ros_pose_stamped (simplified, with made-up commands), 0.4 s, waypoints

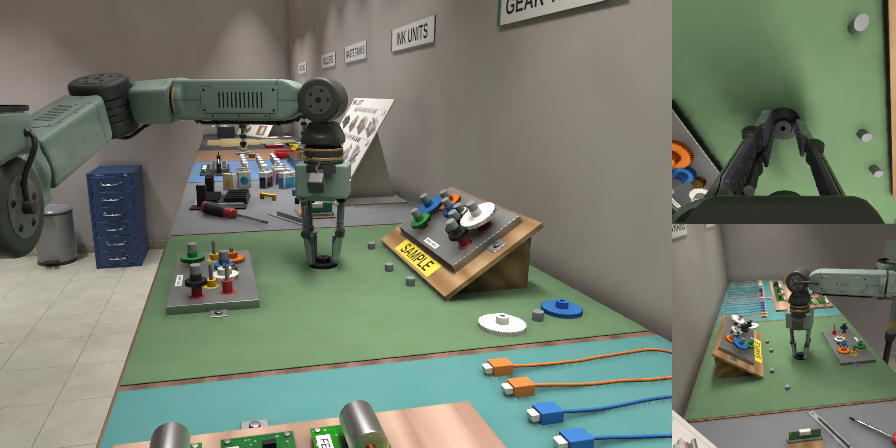R 649 220 846, -1 0 -100, 94 -35 -1, 28. Base. Camera 484 -638 1102, 21 95 -23, 98 -21 0
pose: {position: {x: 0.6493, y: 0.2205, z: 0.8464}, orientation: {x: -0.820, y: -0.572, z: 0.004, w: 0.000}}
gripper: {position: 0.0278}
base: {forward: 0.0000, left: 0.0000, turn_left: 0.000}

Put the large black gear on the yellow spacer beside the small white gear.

pose: {position: {x: 0.6493, y: 0.2207, z: 0.8466}, orientation: {x: -0.821, y: -0.572, z: 0.004, w: 0.000}}
gripper: {position: 0.0000}
